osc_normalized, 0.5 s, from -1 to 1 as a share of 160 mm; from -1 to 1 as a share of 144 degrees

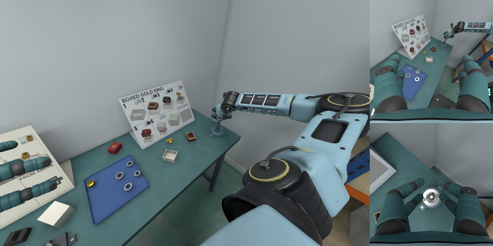R 428 -630 132, 43 -47 -77, -74 -68 0, 22, tips 19 -20 130, 19 18 129, -19 24 131, -19 -25 131. L 368 57 391, 32 -86 -40, -89 -41 17, 112, tips 19 66 131, 19 -66 131, -19 -66 131, -19 66 131. Base. Camera 116 -59 563, 58 -52 -63, -67 -74 0

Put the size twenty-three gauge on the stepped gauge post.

[0.002, 0.000, -0.357, 0.000, 0.000, 0.000, 0.62, 0.000, 0.000, 0.000, 0.000, 0.000, 0.000, 0.000, 0.000, 0.000, 0.000, 0.000, 0.000, 0.000, 0.000, 0.000, 0.000, 0.000, 0.000, -1.00, 0.000, 0.000, 0.000, 0.000, 0.000, 0.000, 0.000, 0.000, 0.000, 0.000, 0.000, 0.000, 0.000, 0.000, 0.000]
